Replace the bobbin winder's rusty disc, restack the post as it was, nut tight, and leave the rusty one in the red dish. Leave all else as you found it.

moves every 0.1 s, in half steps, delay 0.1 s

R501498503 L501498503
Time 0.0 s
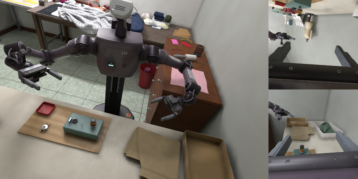C543 R425629381590507457458481411110e373663477 L557657382409515460541505409110e622648490

R501496503 L501496503
R499488502e498488499 L499488502e501488498
R499478502e500476500 L499478502e501476498
R501470503e500468500 L501470503e501466498
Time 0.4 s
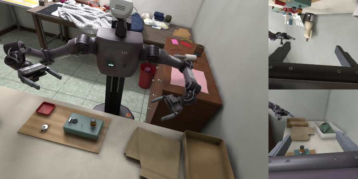C543 R425627381590507457458481411110e373661477 L557654382409515460541505409110e622646490

R501462503e500462500 L501462503e501462498
R499452502e497456497 L501452503e501458498
R499446502e498456495 L499448502e501458498
R500454504e499458497 L498454504e501458498
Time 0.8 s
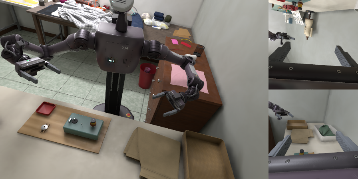C543 R425616381590507456458481411110e373652476 L557644382409515460541505409110e622637490

R501460503e500458500 L501460503e501458498
R501458503e498456499 L501458503e501458498
R499458502e500458500 L501458503e501458498
R499460502e500458500 L501458503e501456498
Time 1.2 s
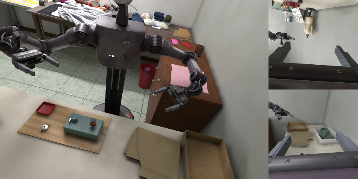C543 R425607381590507457458481411110e373642476 L557635382409515460541505409110e622628490

R501458503e500458500 L501458503e501456498
R501456503e498458499 L499456502e501456498
R500460504e498460499 L499460502e501460498
R498462504e500462500 L501462503e501460498
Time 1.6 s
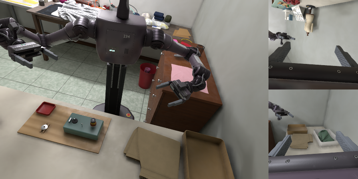C543 R425598381590507457458481411110e373633476 L557626382409515460541505409110e622619490

R499460502e501460498 L501460503e501460498
R501458503e498458499 L500458504e501458498
R501462503e500460500 L500462504e501460498
R501460503e500460500 L499460502e501458498
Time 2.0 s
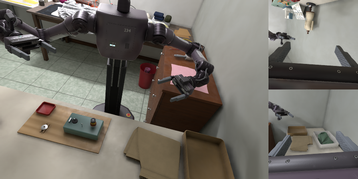C543 R425589381590507457458481411110e373625476 L557617382409515460541505409110e622610490

R499460502e500458500 L500460500e502456496
R501458503e498458499 L501458503e501456498
R501460503e498460499 L500460504e501460498
R500462504e500462500 L500462504e501462498
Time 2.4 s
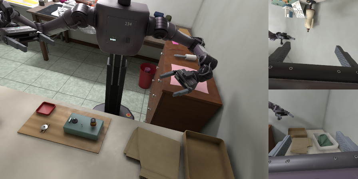C543 R425580381590507457458481411110e373615476 L557608382409515460541505409110e622601490

R498462504e500462500 L501462503e501460498
R499466502e500462500 L501466503e501460498
R501476503e503466503 L499476502e501462498
R501486503e501480503 L499486502e501476498
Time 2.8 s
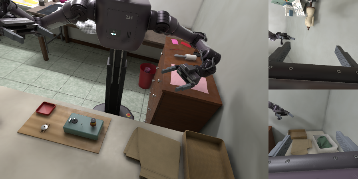C543 R425574381590507456458481411110e373608477 L557602382409515460541505409110e622593490

hold
hold
hold
hold
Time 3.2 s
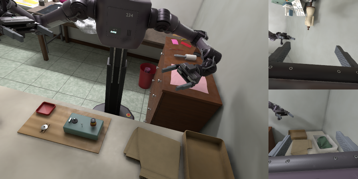C543 R425573381590507457458481411110e373607477 L557601382409515460541505409110e622592490

hold
B500500493
B500500478
B499499461
B499499448
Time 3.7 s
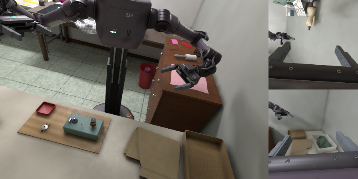C543 R420573384588508453455481413110e372607485 L552601379408515464537505407110e622592482

B499499440
B499499437
B499499439
L503498503 B499499447
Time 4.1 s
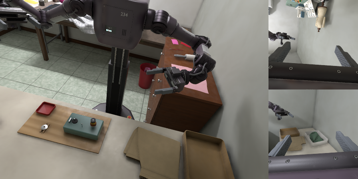C543 R400573401577507437439481423110e372607508 L528601371403515482519505402110e617592459

B499500460
B500500476
hold
hold
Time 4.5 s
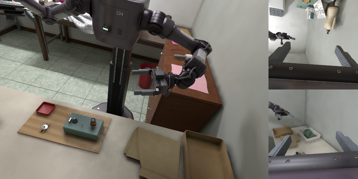C543 R390573412570507429431481430110e374607519 L515601369401515493508505400110e613592449

hold
hold
hold
hold
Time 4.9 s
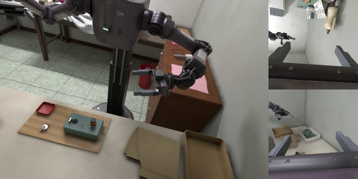C543 R391573411570507429431481430110e374607518 L516601368401515492508505400110e613592449

Le497508497
Le491524496
Le485536493
Le484536493
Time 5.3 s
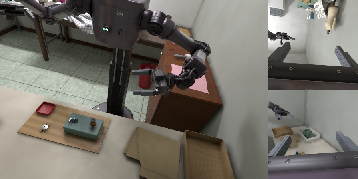C543 R391573411570507429431481430110e374607518 L516601369401515492509505400110e611597448

Le483536490
Le481538489
R502504501502502501460 L499502502499500497460e482532487
R510522493506506501460 L489516504498504490460e493504481
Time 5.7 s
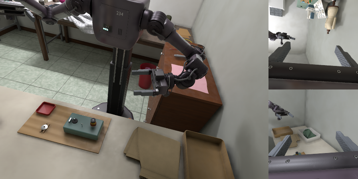C543 R391573411570508429431481430110e374607518 L516601369401515492509505400110e607605447

R517544486513512501460 L480530506495508482460
R524566480519518502500 L473546507492510474500
R528578477523522504460 L467554509492512470460
R528578477524524504460 L467554509492512470462
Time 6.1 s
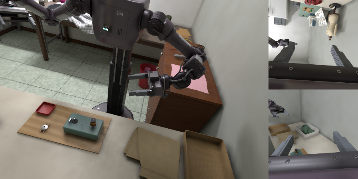C543 R395585407562517423424488436082e378612521 L510609369405530498502500400075e609596439

R525574478523522504466 L470550508494510471500
R524572480523520504500 L473548507494508471500
R524570480521520503500 L475548506493508473500
R524572480521522503500 L473550507493510473500
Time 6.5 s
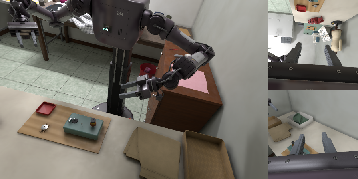C543 R400600402550531419416495446041e380613523 L504620370413548502495495400049e609590432

R527578479524524504500 L467554509493512468500
R530584478524524504500 L465556508491514467500
R528584477524524504500 L465556508491514467500e448510439
R527584479524524504500 L467554509492514465500e447494437
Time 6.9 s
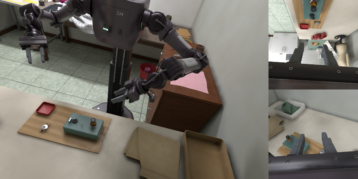C543 R407620396532549419407502464041e379612521 L496634372429570507483492402044e596597416

R528584482524524504500 L469554506490512465500e446492440
R528584482525524503500e488516440 L469554506491512467500e441488442
R527582479525524503500e504534429 L468554507491512467500e436484442
R529584480526524505500e519548423 L471554506491512467500e429480444
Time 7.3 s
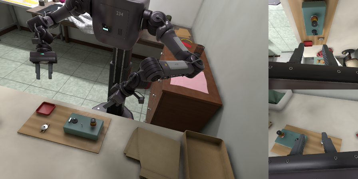C543 R413639391516565425402504483041e377616509 L488646372450586507471491405044e583594403

R530584483526524505500e533554423 L471552506491512467500e423476447
R530580483524524504500e542554427 L471552506491512467500e415474450
R529576485523522504500e547548431 L471552506491512467500e406470455
R525564487521518503500 L472550505493512468500e401468462
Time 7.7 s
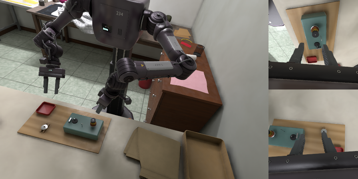C543 R419658386501578438400502502041e385627494 L481658373474597505459494409044e566588392

R519548491514514502500 L472548505493512468500e395468470
R512528497508508501500 L476540504493510473500e403472480
R506510501 L482528505493506481500e424482489
L489516504496504489500e453490496
